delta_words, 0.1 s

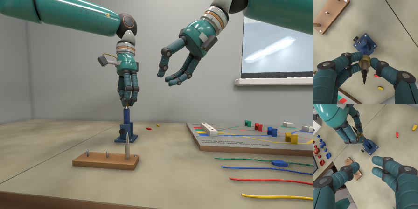R 29 -59 328, -64 73 23, 65 36 67, 22, tips 0 -20 146, 12 19 146, -12 19 146. L -100 14 385, -1 100 -1, -61 0 80, 12, tips 0 15 145, 12 -13 145, -12 -14 145. Base. Camera 124, 0 6 100, 100 0 0

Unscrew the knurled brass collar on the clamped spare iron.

R right 0 open 1t500500500i500501501m500501501 L right 1 up 1 near 1 ccw 27 close 12t500487495i500508497m500509497 B500500500
